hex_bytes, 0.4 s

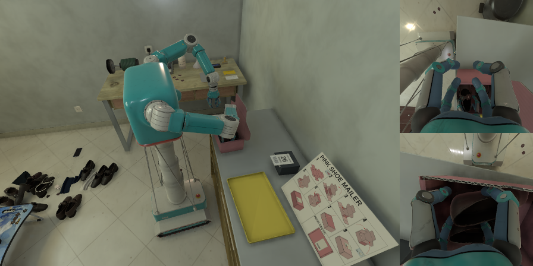R 110 953 984, -13 98 -18, 46 22 86, 74, tips 0 -43 123, 43 0 123, 0 44 123, -43 0 123. L 46 850 1238, 1 100 0, 54 0 84, 37, tips 0 25 123, 25 0 123, 0 -25 123, -25 0 123. Base. Camera 1842, -4 67 74, 100 6 0

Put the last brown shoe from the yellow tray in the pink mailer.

82384C8D68008008005C38007B68008688007FF80085A8047B8800800800800800800800800B5D800800800800800800800800800800800800800800800
